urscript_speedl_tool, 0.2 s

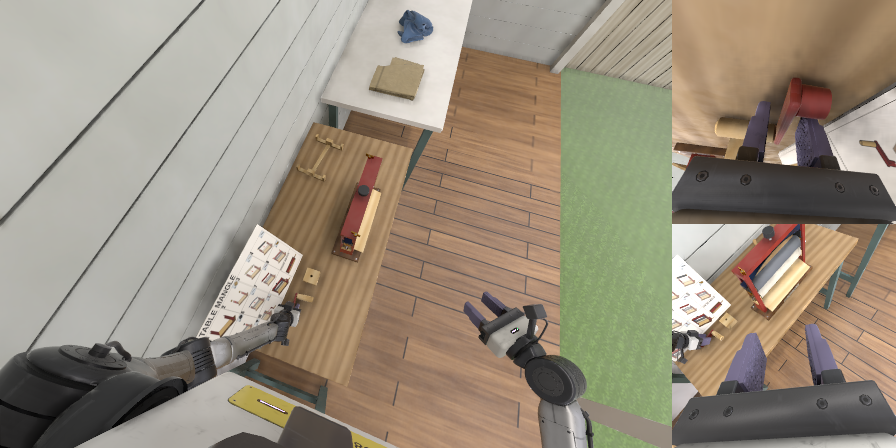R 344 610 28, -36 53 77, 91 0 42, 44. L -185 1079 38, 10 91 40, -97 0 23, 30. Base. Camera 1102, 0 93 36, 100 0 0

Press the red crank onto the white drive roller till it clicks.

speedl(in_tool([0.000, 0.000, 0.000, 0.00, 0.00, 0.00]), a=5) # right
rq_move(137) # right
speedl(in_tool([0.003, -0.002, 0.004, 0.00, 0.00, 0.00]), a=5) # left
rq_move(174) # left
set_base([0.000, 0.000, 0.00])
